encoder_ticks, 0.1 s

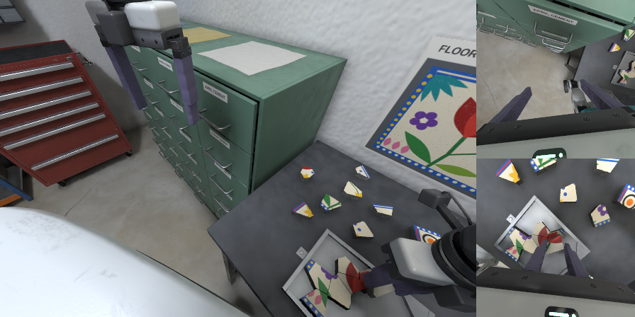R joints 79 59 -84 135 -97 92 64, 320 -212 70, 2 0 -100, 21 -98 1, 44. L joints -16 131 36 107 132 -91 36, 374 303 312, 0 0 -100, 0 -100 0, 128. Torso joints 330. Base. Camera 143 33 500, 63 29 -72, 41 -91 0
2948,2721,1092,3587,942,3090,2775,44,1868,3537,2459,3267,3545,1014,2461,128,330,0,0,2048

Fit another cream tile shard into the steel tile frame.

2945,2704,1075,3656,938,3085,2964,35,1867,3537,2459,3268,3544,1016,2461,128,330,0,0,2048
